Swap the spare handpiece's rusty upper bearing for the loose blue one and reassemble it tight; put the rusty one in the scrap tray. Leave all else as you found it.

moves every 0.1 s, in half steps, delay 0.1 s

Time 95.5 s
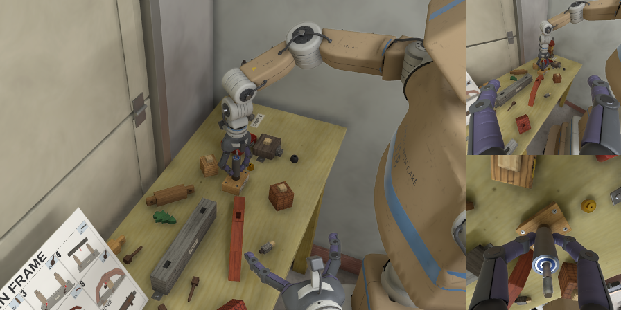C540 R510740518502600502580497559018t500484645i500518647e553639527 L532659379484522596597488519126t500575646i500426647e588661283

R503508501500466500500
hold
hold
R503502501
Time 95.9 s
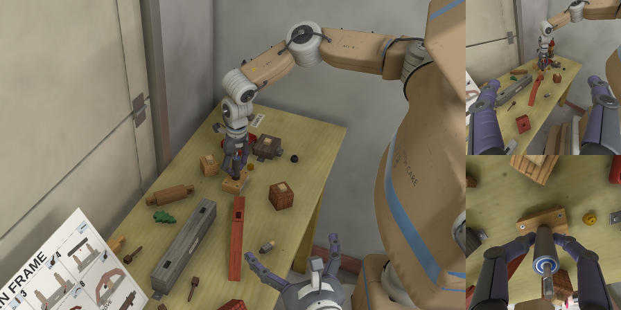C540 R510740518501600502568497574018t500484645i500518646e553639527 L532659379484522596597488519126t500575646i500426647e588661283

R504498500t500522490i500464480
R503498501t500508497i500486495
Rt500499500i500501500
Rt500497500i500502500
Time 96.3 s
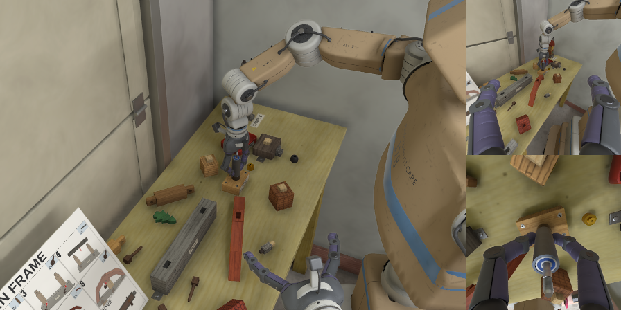C540 R510740518501600502567497574020t500483645i500519647e553638527 L531659379484522596597488519126t500575646i500426647e588661283

Rt500496500i500503500
hold
Ri500502500
Rt500499500
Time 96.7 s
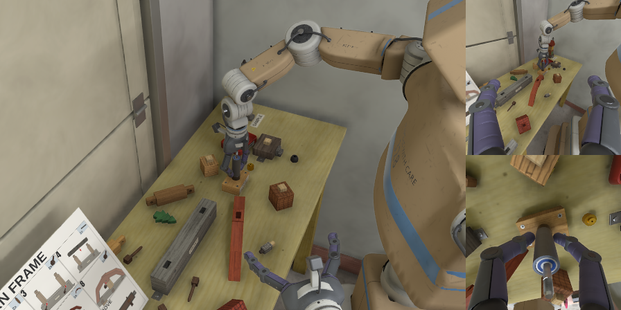C540 R510740518501600502567497574027t500479645i500523647e553638527 L531659379484522596597488520126t500575646i500426647e589661283

R504494500t500496501i500504500
R504486500t500495501
R503474501
R503450501
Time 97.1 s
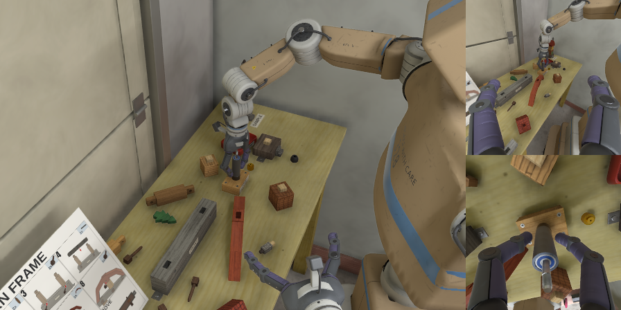C540 R510738518501600502567497574035t500474646i500526647e553637528 L531659379484522596597488519126t500575646i500426647e589661283

R503426501
R502406499
R507400502
R534416517503502501500
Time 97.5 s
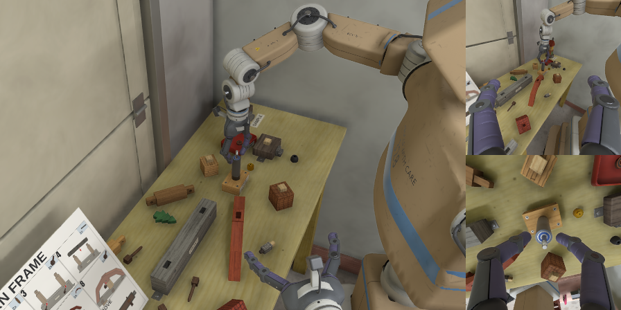C540 R511720519501600502567498574036t500474646i500527647e556626532 L531659379484522596597488519126t500575646i500426647e589661283

R562444537507506506500
R584474550508508510500e577480572
R593492557509510512500
R599500560510510511500
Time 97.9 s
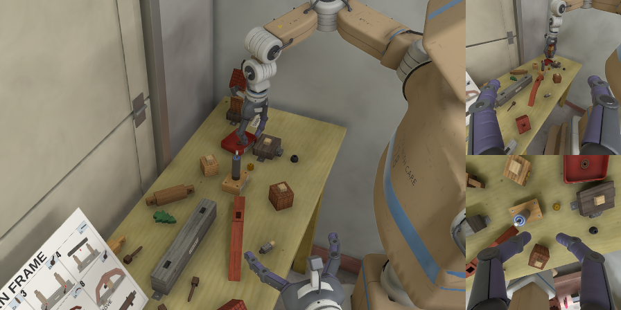C540 R526713528494599508571499570036t500474646i500527647e572621547 L532659379484522596597488519126t500575646i500426647e589661283

R598500558510510511500
R598500558511510513500
R595504557511510513500
R595520555513510512500
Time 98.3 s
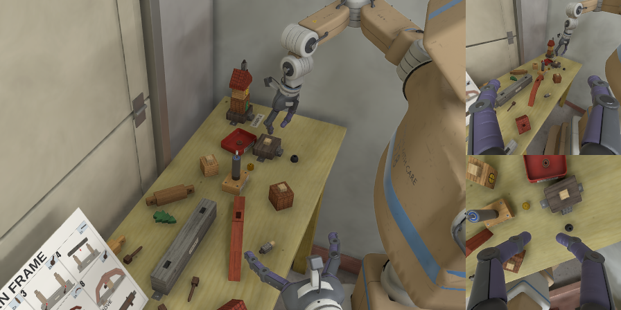C540 R546714541485598516576501565036t500474646i500527647e596626558 L532659379484522596597488519126t500575646i500426647e588661283

R584542548513510512500
R559570534509510507500
R537590520505510502500
R519592510502508499500
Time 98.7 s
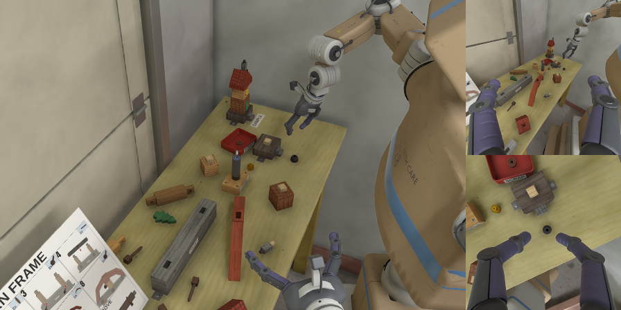C540 R558725548481595524580501560036t500474646i500527647e609631560 L532659379484522596597488519126t500575646i500426647e588661283

R508580504502506499500e469522497
R502554499
R503532497
R501514497
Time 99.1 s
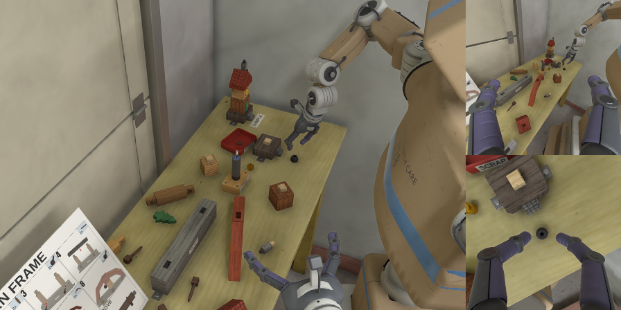C540 R560740549483595526582500557036t500474646i500527647e603636559 L531659379484522596597488520126t500575646i500426647e588661283

hold
hold
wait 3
R499496498
hold
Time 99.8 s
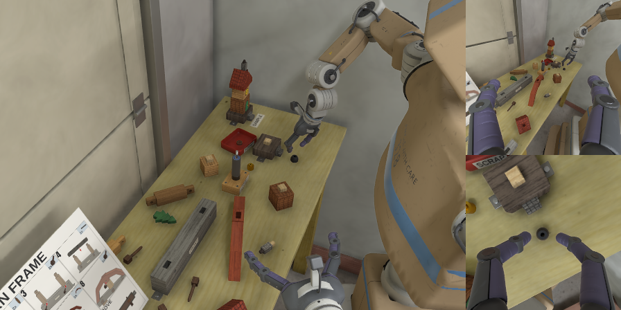C540 R560741549482595525582500557036t500474646i500527647e603636559 L532659379484522596597488520126t500575646i500426647e588661283

hold
R502498499
hold
R502500499
R502506499
R503516497
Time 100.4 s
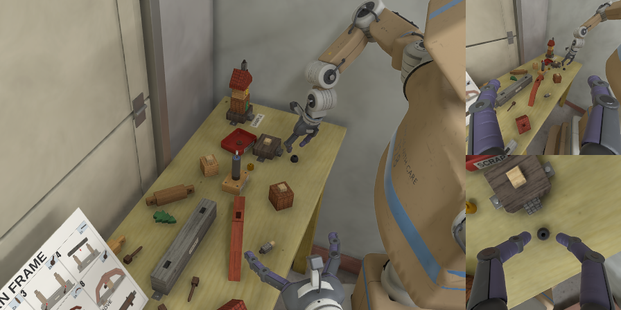C540 R560742549482595525582500557036t500474646i500527647e602636559 L532659379484522596597488520126t500575646i500426647e588661283

R503524497
R503528497
R502528499
R504528499e490518495
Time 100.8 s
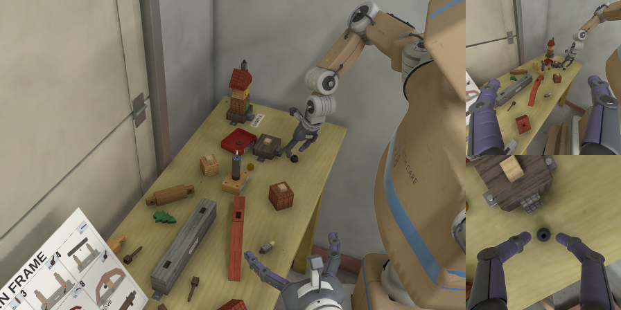C540 R560748549483595525582500557036t500474646i500527647e599639558 L532659379484522596597488520126t500575646i500426647e588661283

R502522499e494518496
R502518499
hold
hold
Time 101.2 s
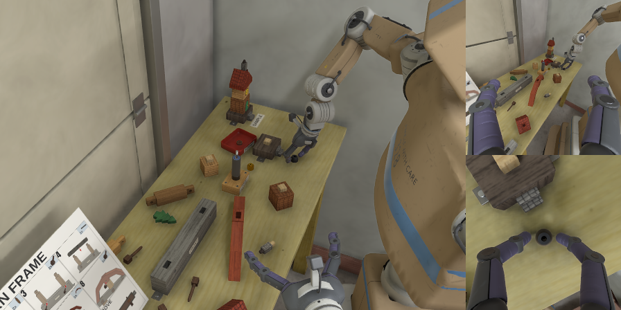C540 R560752549483595525582500557036t500474646i500526647e598642557 L532659379484522596597488520126t500575646i500426647e588661283

hold
Rt500505500i500494500
hold
R502500499t500505500
Rt500505500i500494500
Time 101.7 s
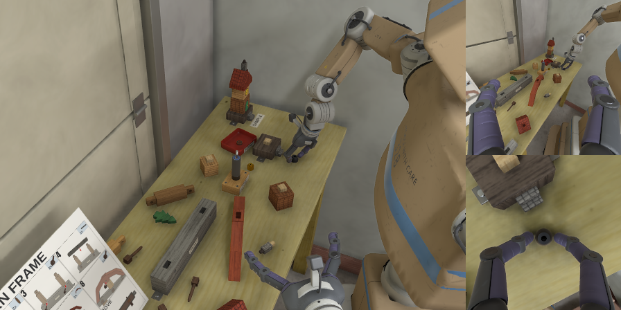C540 R560752549483595525582500557028t500478646i500523647e598642557 L532659379484522596597488519126t500575646i500426647e588661283

Rt500505500i500494500
Rt500505500
Rt500501500i500496499
Rt500505498i500489496
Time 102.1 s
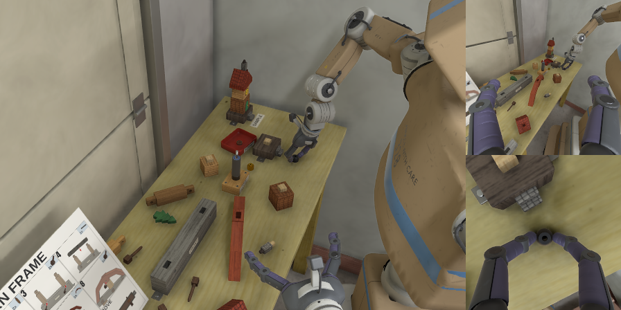C540 R560752549483595526582500557023t500482646i500521647e598642557 L532659379484522596597488519126t500575646i500426647e588661283

Rt500509496i500482493
Rt500511495i500481493
Rt500512495
hold
Rt500511496
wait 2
R502486499
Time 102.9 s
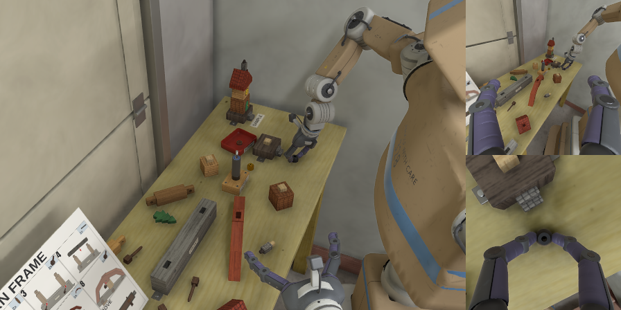C540 R560752549482595525582500557020t500483645i500519646e598642557 L532659379484522596597488520126t500575646i500426647e588661283

R502472499
R502450499500498500500t500508497i500488496
R503428501500496500500t500505499i500492498
R502408499500494500500t500505498
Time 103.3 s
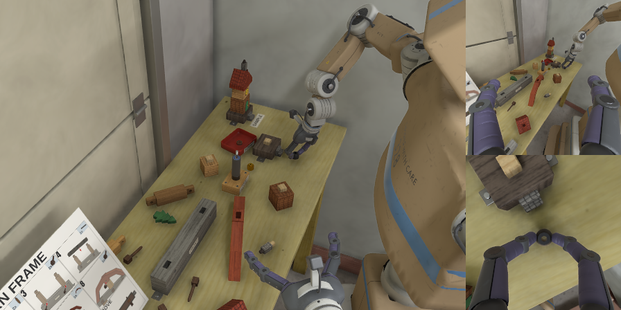C540 R560745548482595525582500558020t500482646i500519646e603637559 L532659379484522596597488519126t500575646i500426647e588661283

R499396498500492500500t500507498i500489497
R488394491502492499500t500509497i500487496
R473396484502490499500t500510496i500486495
R450416469502490499500t500511496i500484494
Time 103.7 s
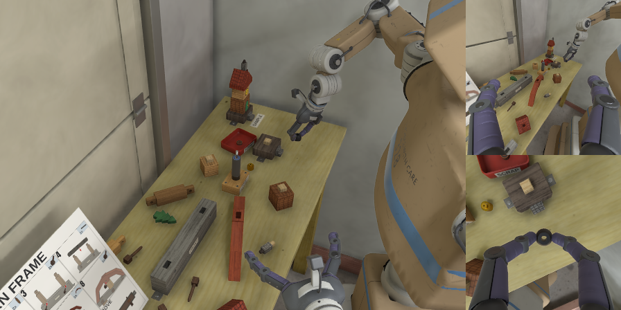C540 R558723547480595524578501562021t500482646i500519647e609632560 L532659379484522596597488519126t500575646i500426647e588661283

R430436455501490497500t500512495i500482493
R416462446499492498500e387472477 Le502500499
R408480440500492500500e378460464
R408492442502492499500t500508497i500488496e382456452
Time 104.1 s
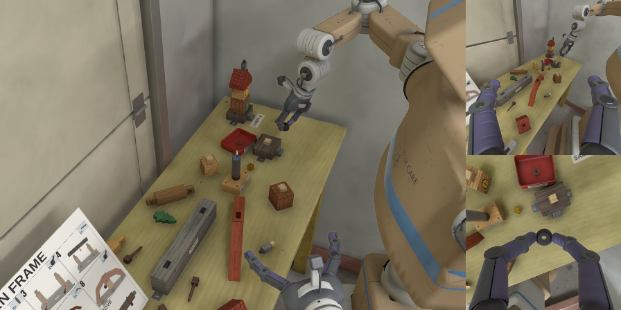C540 R542712538479595522574501568020t500483646i500519646e588627556 L531659379483522596597488520126t500575646i500426647e588661283

R410496441500492500500t500505499i500493498e392470444
R410496441501492502500t500506498i500491497
R412498441499492503500t500508497i500489496
R423504447498492501500t500510497i500487496
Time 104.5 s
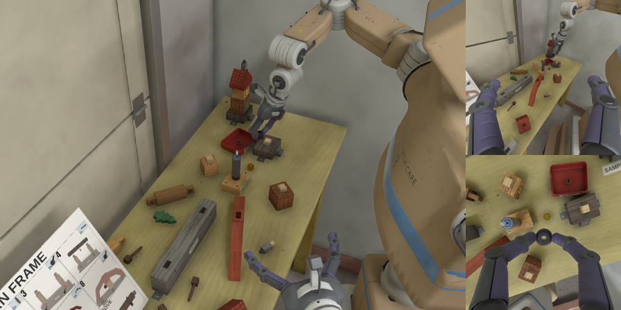C540 R523712525478595522570499572021t500482646i500519646e568623544 L531659379484522596597488520126t500575646i500426647e588661283

R437506457t500511496i500485495
R463514475501496502500t500512495i500484494
R486518490501498502500t500510496i500485495
R499514498t500506498i500491497
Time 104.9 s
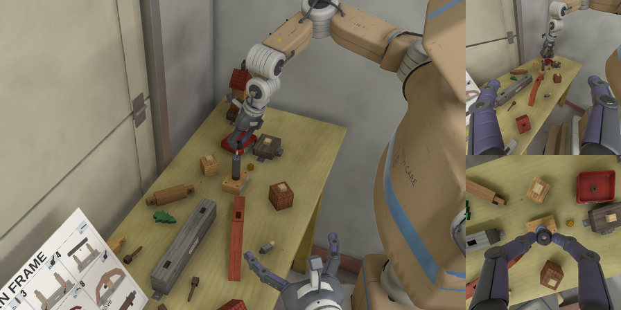C540 R511714518477595521567500574020t500483646i500519646e560624537 L531659379484522596597488520126t500575646i500426647e589661283

R503504501t500505498i500492498
Rt500505498
hold
hold
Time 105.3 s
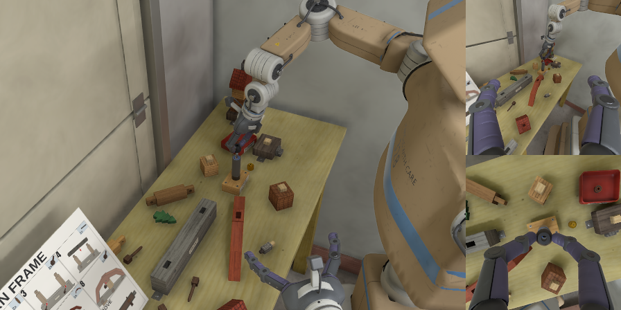C540 R511716518477595521567500574021t500482646i500520647e560625537 L532659379484522596597488519126t500575646i500426647e589661283

hold
hold
R503498503
hold
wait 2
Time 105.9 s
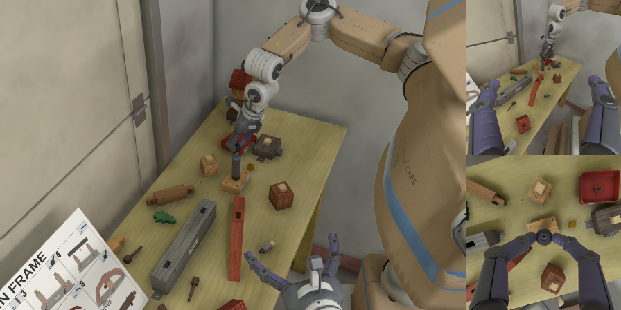C540 R511716518477595521567500574021t500482646i500520647e560625537 L532659379484522596597488519126t500575646i500426647e589661283

R504498499
R504500499
R504502499
R502506499
R503508501
